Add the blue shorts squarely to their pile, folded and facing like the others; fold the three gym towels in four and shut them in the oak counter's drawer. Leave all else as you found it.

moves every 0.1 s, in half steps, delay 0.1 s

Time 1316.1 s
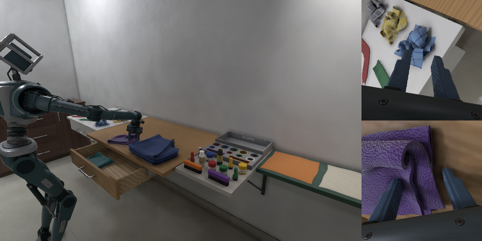C517 R405647589477597513594525476057e367575530 L273604664567557547482574435028e165549646

hold
hold
hold
R500502500500500500495
R500504500
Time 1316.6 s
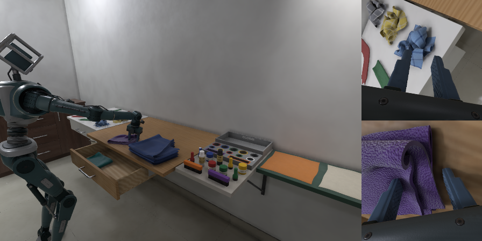C517 R405647589477596513594525476057e367575530 L273604664567557547482574435028e165549646

R502506500
R502508498
R502508498500500500495
hold
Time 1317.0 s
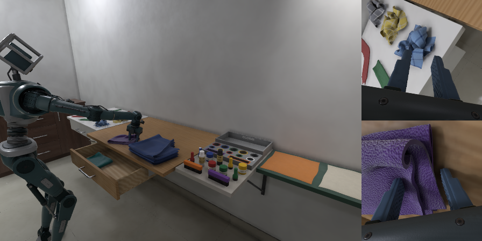C517 R405647589477596513594525476052e367575530 L273604664567557547482574435028e165549646

R498508500500500500494
hold
hold
hold
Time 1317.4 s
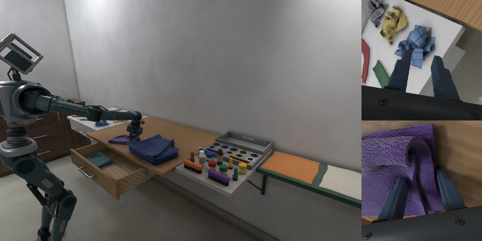C517 R406647589478597513594525476041e367575530 L273604664567557547482574435028e165549646

R498506500500500502495
hold
R498506500
hold
R500508500498500500494
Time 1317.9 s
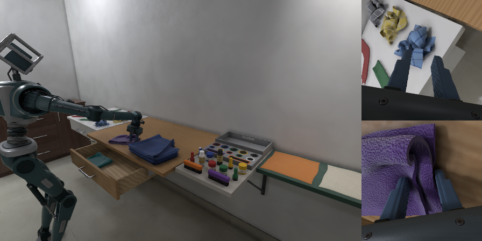C517 R405647589477596514593526476037e367575530 L273604664567557547482574435028e165549646

hold
hold
hold
R500508500500500498494
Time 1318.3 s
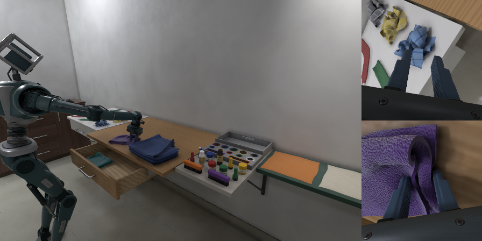C517 R405648589477596513593526475031e366575531 L273604664567557547482574435028e165549646

hold
hold
hold
R502508498498500500494
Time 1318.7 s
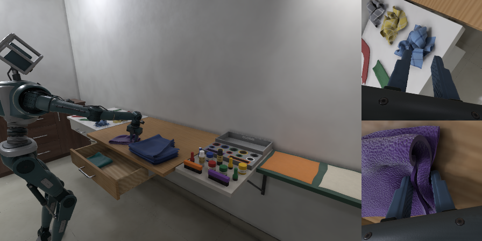C517 R405647589477596514594526476026e367576530 L273604664567557547482574435028e165549646

hold
R503510496500500498494
R503508496500500498500
R503510496498500500492
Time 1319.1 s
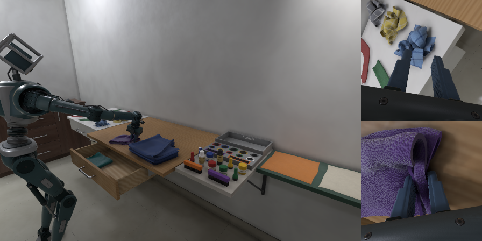C517 R405647589477596514594526476018e367575531 L273604664567557547482574435028e165549646

hold
R503508496498500498493
hold
R503510496498500500495
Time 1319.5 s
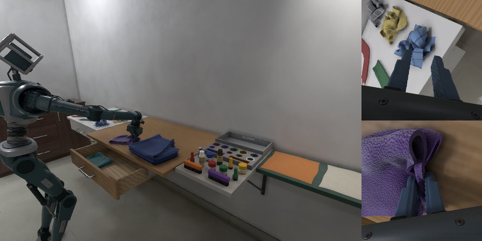C517 R405647589477596514594526476010e367575531 L273604664567557547482574435028e165549646

R503510496498500500495
R503510496498502498495
hold
R503510496498500500500
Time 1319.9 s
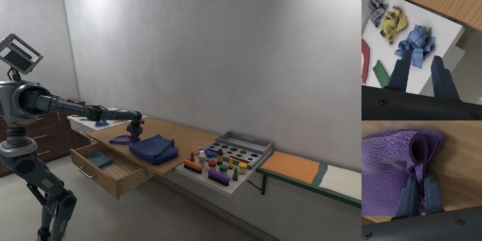C517 R405647589477596514594526476009e367575530 L273604664567557547482574435028e165549646

hold
hold
hold
hold
R496492499501502496500
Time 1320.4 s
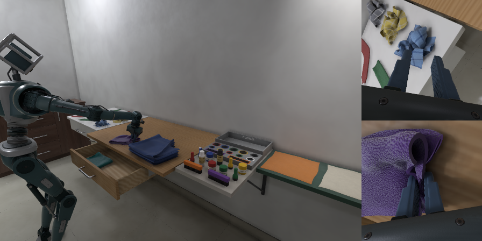C517 R405647589477596513594526476009e367575531 L273604664567557547482574435028e165549646

R492482499501504494500
R488476500501504494500
R486470502503504496500
R487466504503504496500
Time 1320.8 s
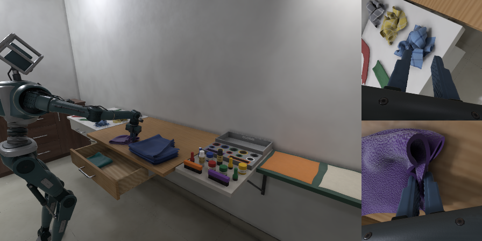C517 R404644589481597514594523474009e369574524 L273604664567557547481574435028e165549646

R488466502503504496500
R488468502503502496500
R488470502501502496500
R493480503501502496500
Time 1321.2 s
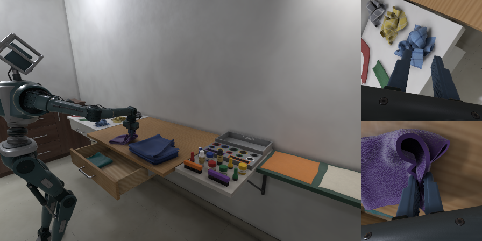C517 R401637590484597516594520473008e371572518 L273604664567557547482574435028e165549646

hold
R500500500
hold
R498496502
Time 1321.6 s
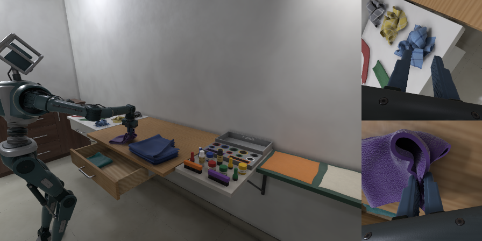C517 R400634590486598517594518472008e371571516 L273604664567557547482574435028e165549646

R487478506500504498500
R476456511501506496500
R470446510501506494500
R470446510501506494500
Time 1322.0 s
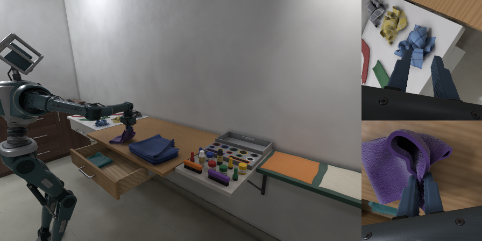C517 R397629591488598517594517470008e372569515 L273604664567557547482574435028e165549646

R473448508499506494500
R471450506499506494500
R471450502501508494500
R474452498501508494500
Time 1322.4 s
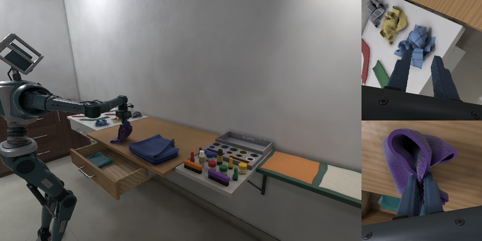C517 R390617593495598518593511465008e373565512 L273604664567557547482574435028e165549646

R474450498499508496500
R474450496499510496500
R473450492499512496500
R471454488499510496500
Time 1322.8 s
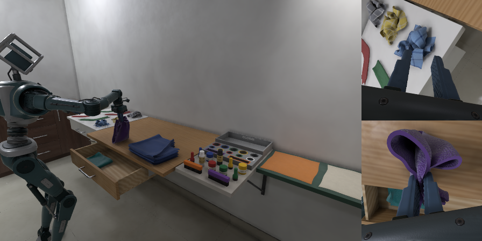C517 R384606593500598518591507459008e374561510 L273604664567557547482574435028e165549646

R474460484501510496500
R477470480501512496500
R478480470499512496500
R477488462498510498500
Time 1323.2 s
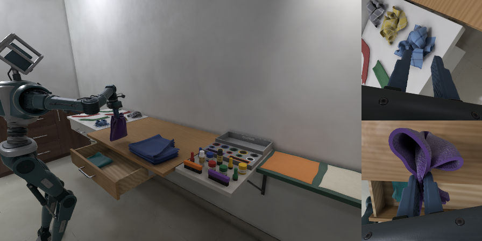C517 R379598589505598518588504452008e374558506 L273604664567557547482574435028e165549646

R477492452500510498500
R478494444498512498500
R478494440498512498500
R478494440500510498500
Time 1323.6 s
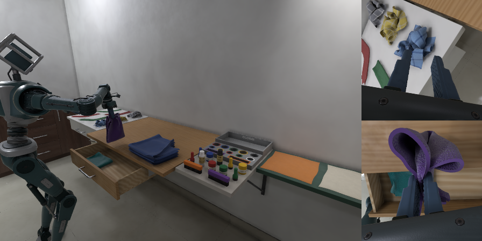C517 R374596578509598516584502445008e374557497 L273604664567557547482574435028e165549646

R480496441500510498500
R482500441498512500500
R484504443500510502500
R486508445
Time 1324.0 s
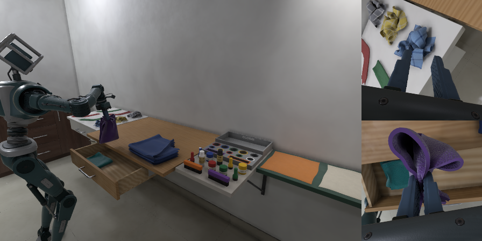C517 R370596565511598516579501439008e371555485 L273604664567557547482574435028e165549646

R488516444500504502500
R490524444502506502500
R494528447502506502500
R495532451502506502500
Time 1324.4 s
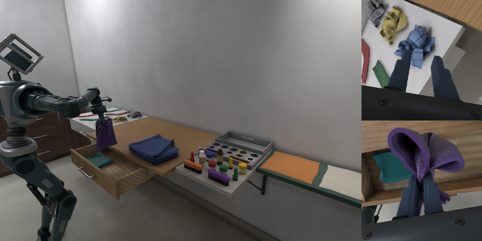C517 R367600553510598516577503436008e365553471 L273604664567557547482574435028e165549646

R498534459502506502500
R498534469
R499536478500504502500
R500538484
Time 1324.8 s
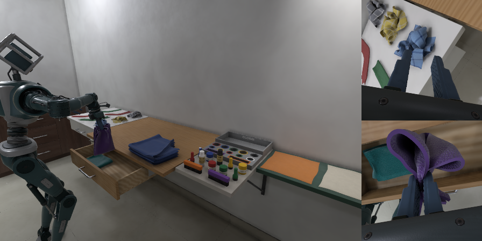C517 R366606545510598517575504434008e359551461 L273604664567557547482574435028e165549646

R502540488502502502500
R501542490
R501544490502500500500
R501548492502500502500
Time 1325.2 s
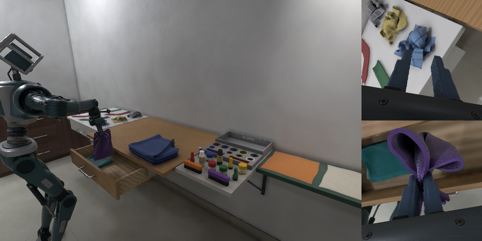C517 R367616542508598517575505434008e357550459 L273604664567557547482574435028e165549646

R501552496
R498548498502502502500
R500530498
R500510500502500500500
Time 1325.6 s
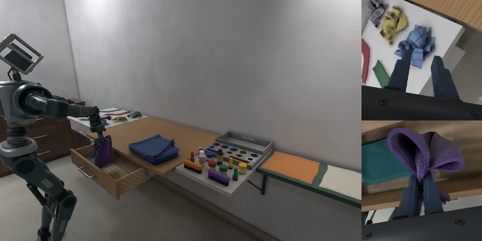C517 R367627541507598518574507433008e358551460 L273604664567557547482574435028e165549646

hold
hold
hold
hold
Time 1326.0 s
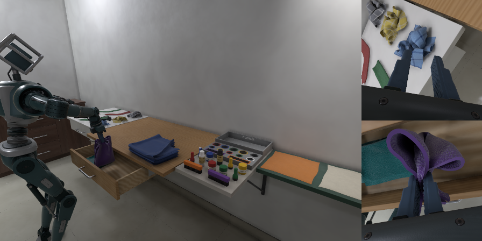C517 R367627541507598519575507434008e358551460 L273604664567557547482574435028e165549646

hold
hold
hold
hold
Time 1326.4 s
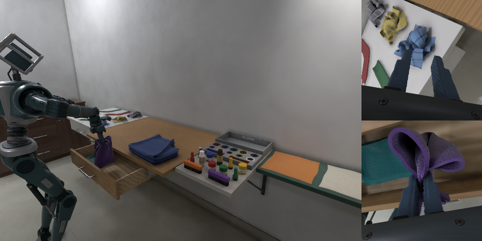C517 R367627541507598519575507434008e358551460 L273604664567557547482574435028e165549646

hold
hold
hold
hold
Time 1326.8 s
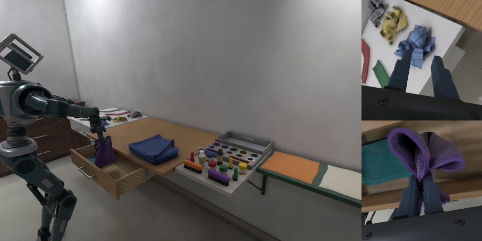C517 R367627541507598519575507434008e358551460 L273604664567557547482574435028e165549646

hold
hold
hold
hold
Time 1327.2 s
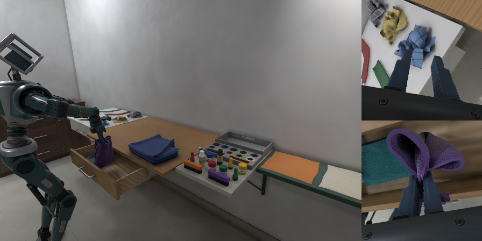C517 R367627541507598519575507434008e358551460 L273604664567557547482574435028e165549646

hold
hold
hold
hold
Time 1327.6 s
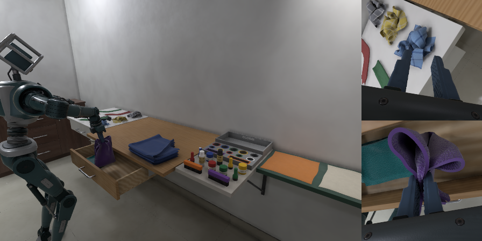C517 R367627541507598519575507434008e358551460 L273604664567557547482574435028e165549646

hold
hold
hold
hold
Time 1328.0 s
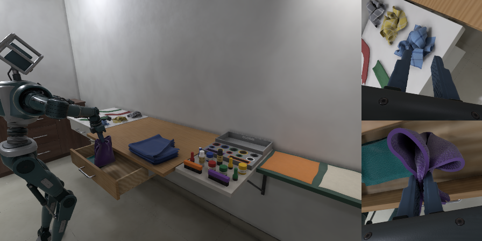C517 R367627541507598519575507434008e358551460 L273604664567557547482574435028e165549646

hold
hold
hold
hold
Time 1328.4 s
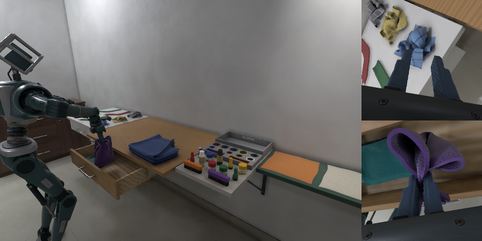C517 R367627541507598519575507434008e358551460 L273604664567557547482574435028e165549646

hold
hold
hold
hold
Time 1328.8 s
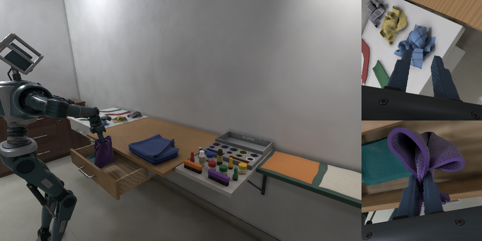C517 R367627541507598519575507434008e358551460 L273604664567557547482574435028e165549646

hold
hold
hold
hold
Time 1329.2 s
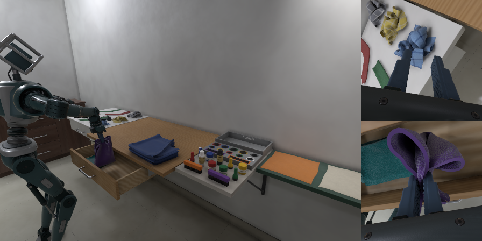C517 R367627541507598519575507434008e358551460 L273604664567557547482574435028e165549646

hold
R502512500
R506522501504502503500
R508528499
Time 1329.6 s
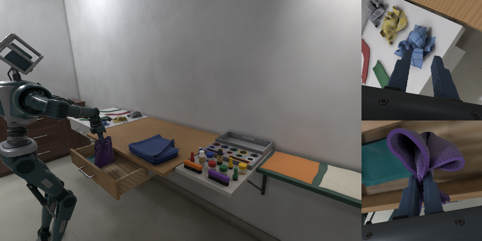C517 R367628541507598519575507434008e358552460 L273604664567557547482574435028e165549646

R508528497504500503500
R509526495503500505500
R513526492505500505500
R516526488505500505500
